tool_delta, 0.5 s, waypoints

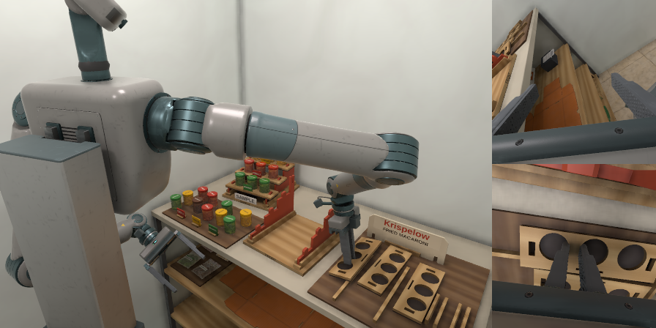R 327 717 892, 16 98 -14, 67 0 74, 17. L -216 760 890, 77 44 -47, -64 50 -58, 128. Base. Camera 1629, -1 38 92, 100 2 0

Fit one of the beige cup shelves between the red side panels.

R494497451500500503491 L500500500500500500500 B500500500
